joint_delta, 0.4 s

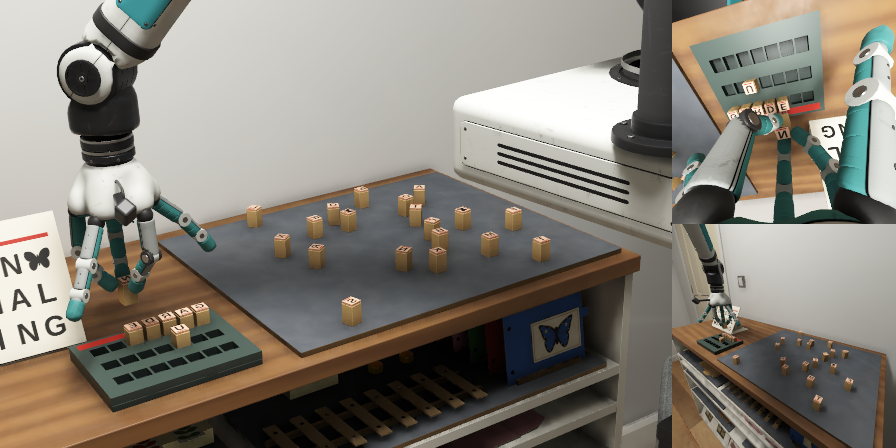R joints -41 56 82 0 43 22, 529 404 949, 0 0 -100, 95 32 0, 17, tips 0 -15 147, 109 -35 133, 10 13 147, -9 14 148, -109 -36 132. Torso joints 840. Base. Camera -535 853 1444, 76 -54 -36, -59 -80 -4

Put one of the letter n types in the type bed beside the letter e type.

R480539458504500517485t500503499i502499498m499500500r502496498l499500500
